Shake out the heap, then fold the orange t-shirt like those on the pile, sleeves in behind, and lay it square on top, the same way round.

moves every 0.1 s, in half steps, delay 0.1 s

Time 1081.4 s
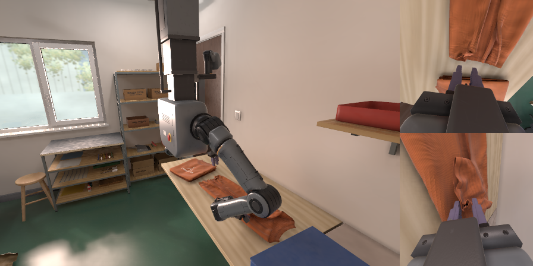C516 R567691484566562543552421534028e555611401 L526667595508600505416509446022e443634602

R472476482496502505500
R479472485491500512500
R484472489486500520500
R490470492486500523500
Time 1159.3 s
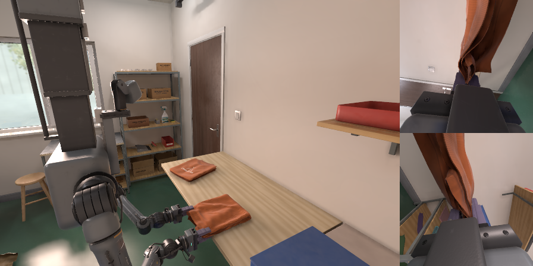C516 R509699458590500544500400500026e444674358 L485699506590500544500600500011e364675512

R500500500500500500490
R500500500500500500494
R500500500500500500492
R500500500500500500492
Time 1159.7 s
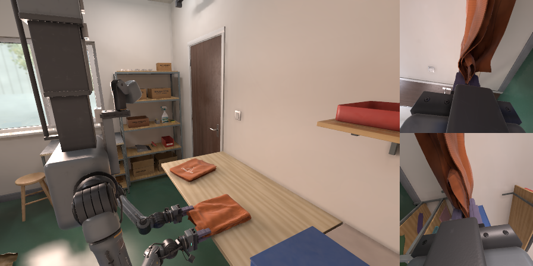C516 R509699458590500544500400500016e444674358 L485699506590500544500600500011e364675512

R500500500500500500494
R500500500500500500494
R500500500500500500494
hold
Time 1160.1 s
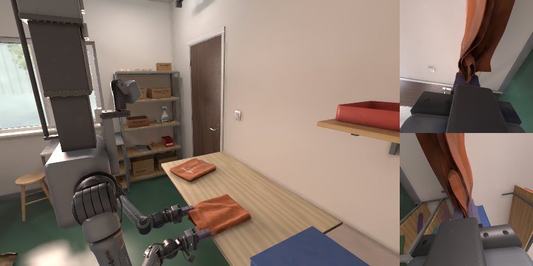C516 R509699458590500544500400500012e444674358 L485699506590500544500600500011e364675512

hold
hold
hold
R501494502499500506500 L501494502498500504500
R503486501495500510500 L501486502495500510500
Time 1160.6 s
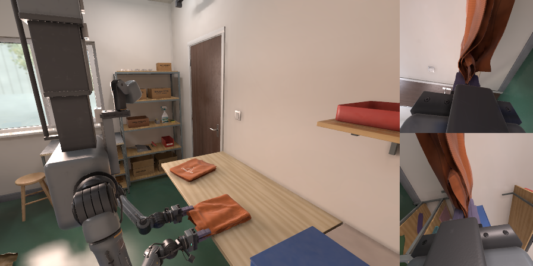C516 R509699458590500544500400500011e444674358 L485699506590501544499600500011e364675512

R506476501492500517500 L504476502492500517500
R506470501490500522500 L506472501489500521500
R505470504489500523500 L507470503489500523500
R507470503489500523500e521490496 L507470503489500523500
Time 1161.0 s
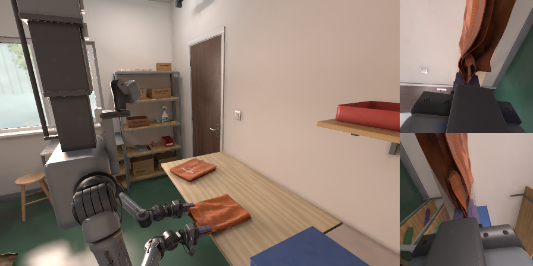C516 R510693458589516544514401507011e446673355 L486693506589516544486599493011e363674515

R508472505489500523500 L508472505489500523500
R510474505487500524500 L510474505489500523500
R513476506488500526500 L513474506487500524500e526496512
R514476508490500525500 L514474508487500524500
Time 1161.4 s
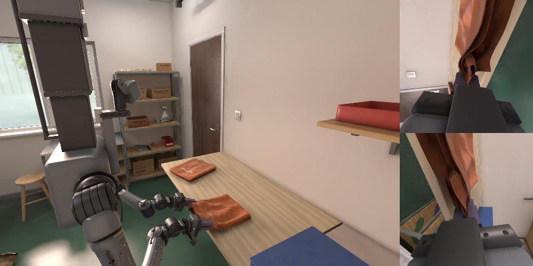C516 R512687459584535541531406516011e450671355 L488687507584535542469594484011e365673517

R516476507489500523500 L517476508490500525500
R516476507489500523500 L516478507490500525500
R517480508487500524500 L516480507487500524500
R517482508487500524500 L515480509487500524500
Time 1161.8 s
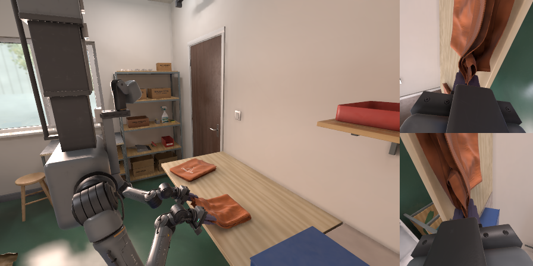C516 R515682461576553538547415524011e455670360 L491682509576553538452585477011e373672518

R518482510490500525500 L518482510489500523500
R518482510490500525500 L518482510489500523500
R517482508487500524500 L519484507487500524500
R519484507489500523500 L520484509487500524500
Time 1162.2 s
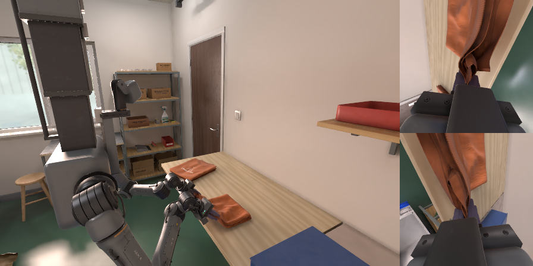C516 R519678463565569532562428531011e458670368 L495678511565569532438572470011e383670518

R516488507491502520500 L517488508491500520500
R510494505492500514500 L510492505494500513500
R504496502 L504498502497500507500
hold
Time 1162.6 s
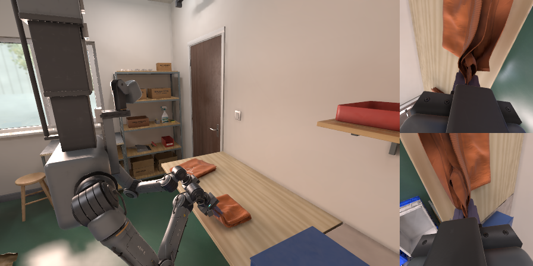C516 R522676464555579527570438535011e461668377 L499676512556578527430562465011e392668516

L497500499
hold
hold
hold
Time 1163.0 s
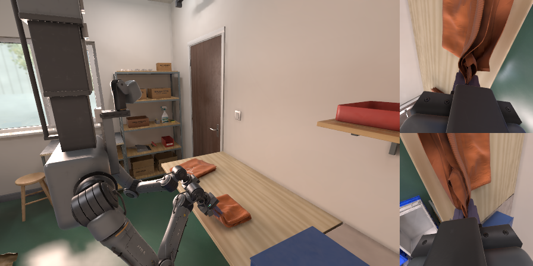C516 R522676464555579527570438535011e461668377 L498676512556579527429562465011e393668516

hold
R500498500 L500498500
R500492500e504488502 L500492500e502490499
R500482500e502480503 L500482500e502480499
R501474502e500474500 L500476500e499474498
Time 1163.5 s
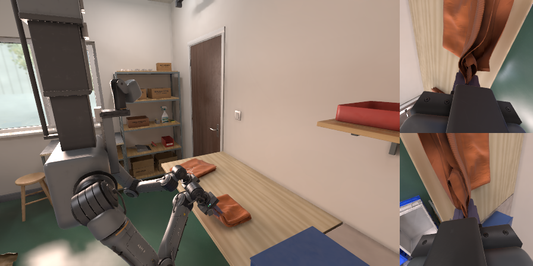C516 R522674464555579528570438535011e462667378 L498674512556579527430562465011e393667516

R500470500e500468500 L500470500e500468500
R502462499e500462500 L500462500e500462500
R500456500e503458501 L500454500e502458503
R500450500e511454498 L500450500e505454509
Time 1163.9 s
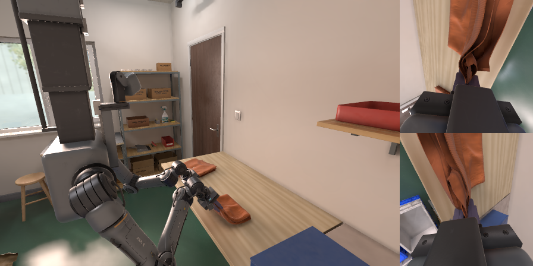C516 R522667464555579527570438535011e462660378 L498667512555579527429562465011e393660516

R500452500e509456499 L500452500e504456507
R500458500e503458501 L500458500e503460501
R500462500e498460501 L500462500e501460497
R500462500e497460499 L500462500e499460498
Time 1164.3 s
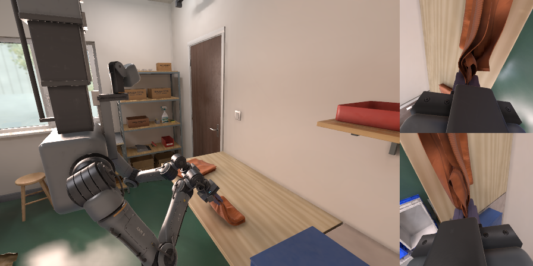C516 R522656464555579528570438535011e463651378 L498657512556579527430562465011e394651517

R500460500e499460498 L500460500e500460500
R500458500e502458499 L500458500e501458502
R500460500e500458500 L500460500e500460500
R500460500e502458499 L500458500e500460500
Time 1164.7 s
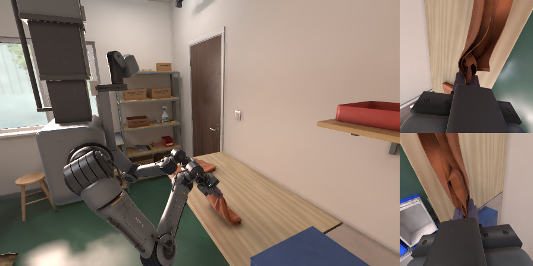C516 R522647464555579527570438535011e463642378 L498648512556579527430562465011e394642517

R500460500e500460500 L500460500e500460500
R500460500e500460500 L500460500e500460500
R500460500e502460499 L500460500e501460502
R500462500e500462500 L500462500e500462500
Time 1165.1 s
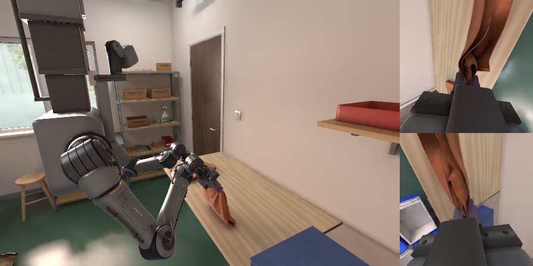C516 R522639464555579527570438535011e463633378 L498639512555579527429562465011e394633517

R500464500e498462501 L500464500e499462498
R500460500e500458500 L500460500e500460500
R500458500e502458499 L500458500e500458500
R502460499e500460500 L500460500e500460500
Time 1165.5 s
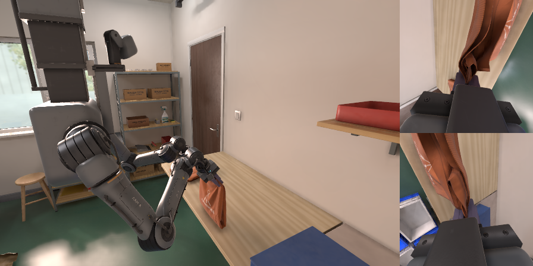C516 R522630464555579527570438535011e463624378 L498630512555579527429562465011e394625517

R500460500e502460499 L500460500e501460502
R500460500e502460499 L500460500e503460501
R500462500e500460500 L501460502e500460500
R500462500e500460500 L500460500e500460500
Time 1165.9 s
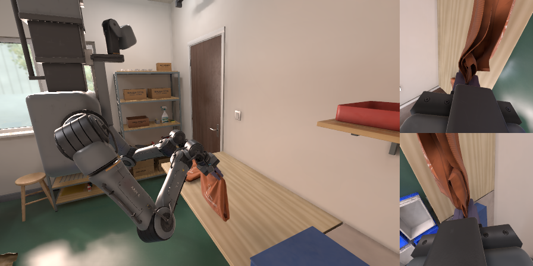C516 R522621464555579527570438535011e463616378 L498621512556579527430562465011e394616517

R500460500e502460499 L499460498e501460502
R500460500e500462500 L500462500e500462500
R500462500e499462498 L500464500e499462498
R500464500e497462499 L500464500e499462498
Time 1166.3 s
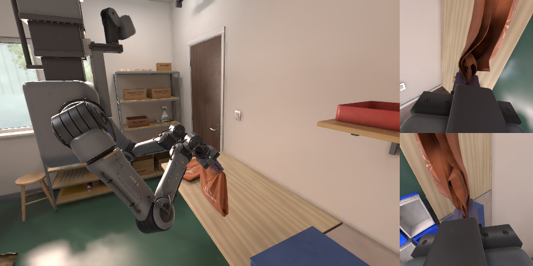C516 R522613464555579527570438535011e463607378 L498613512555579527429562465011e394607517

R500462500e500460500 L500460500e500460500
R500460500e500460500 L500460500e500460500
R500458500e502458499 L500460500e500460500
R500460500e502458499 L500460500e500460500
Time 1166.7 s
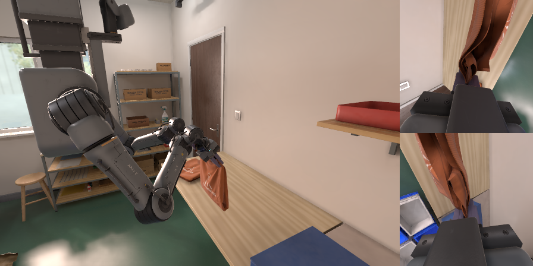C516 R522604464555579527570438535011e463598378 L498604512555579527429562465011e394598517

R500460500e500460500 L500460500e502460499
R500464500e497462499 L500462500e501462497
R500470500e493464500 L500470500e496464493
R500478500e491472501 L500478500e496472493
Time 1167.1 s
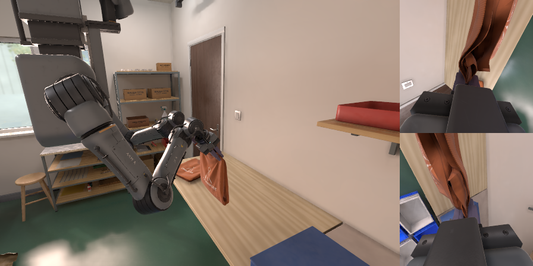C516 R522596464555579527570438535011e463590378 L498596512556579527430562465011e394590517

R500486500e496482500 L500486500e498482497
R499494498 L498494501
hold
hold
hold
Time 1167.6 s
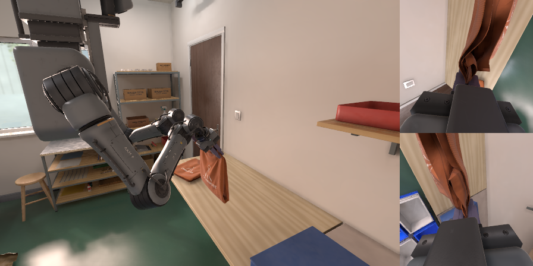C516 R522594464555579527570438535011e461586378 L498594512555579527429562465011e393586515

hold
hold
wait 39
L499500498
R490504495499500503500 L490504495498500504500
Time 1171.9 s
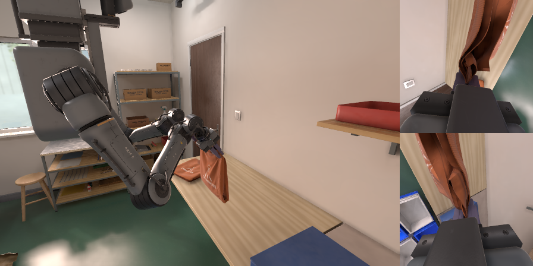C516 R522593464555579527570438535011e461586378 L498593512555579527429562465011e393586516

R476508487497500507500 L475510490497500507500
R459516478495500508500 L457516479495500508500
R446520472495500510500 L444520471495500510500
R437524470494500513500 L438522468494500513500
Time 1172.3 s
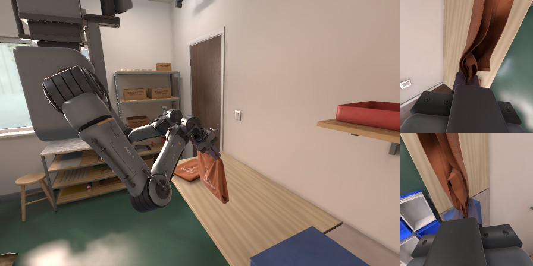C516 R517595462553581526572441536011e463585373 L493595510553581526427559464011e390585519

R437524470494500513500 L440522471494500513500
R439524469494500513500e510488463 L439522469494500513500e476490529
R439522469494500513500e510488466 L438522468493500511500e477490528
R440520471494502513500e503492467 L440520471493500511500e477492524
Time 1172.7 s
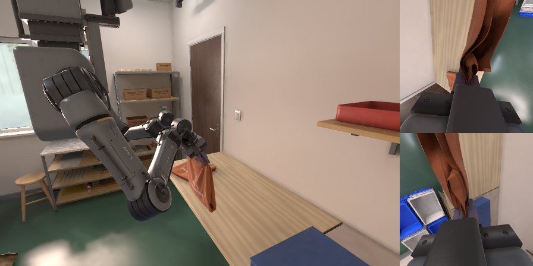C516 R503600455545586523577449538011e464583364 L479601503545586522422550462011e384583526

R437522470494502513500e497496469 L439522469494500513500e475496517
R439522469493500511500e496496470 L439522469494500513500e474496516
R439522469494500513500e494496471 L439522469494500513500
R437522470494500513500e492498475 L439522469494500513500
